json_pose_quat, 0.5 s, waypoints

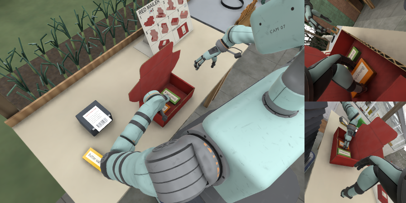R 381 -272 142, 1 2 -100, 42 91 2, 70, tips 13 -2 104, 18 81 106, 3 81 105. L 374 -5 19, 21 6 -98, -25 97 1, 52, tips 13 -5 105, 18 -70 106, 4 -70 105. Base. Camera 3 333 829, 43 -32 -84, -57 -82 3
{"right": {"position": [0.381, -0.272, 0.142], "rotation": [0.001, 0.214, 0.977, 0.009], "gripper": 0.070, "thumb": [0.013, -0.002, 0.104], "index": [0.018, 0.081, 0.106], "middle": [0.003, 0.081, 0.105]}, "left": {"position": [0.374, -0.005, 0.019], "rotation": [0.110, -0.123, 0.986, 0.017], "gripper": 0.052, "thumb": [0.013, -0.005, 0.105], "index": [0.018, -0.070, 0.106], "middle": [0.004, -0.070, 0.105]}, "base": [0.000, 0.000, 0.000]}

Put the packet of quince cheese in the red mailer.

{"left": {"position": [0.373, -0.004, 0.037], "gripper": 0.058, "thumb": [0.013, -0.001, 0.105], "index": [0.017, -0.073, 0.106], "middle": [0.004, -0.074, 0.105]}}
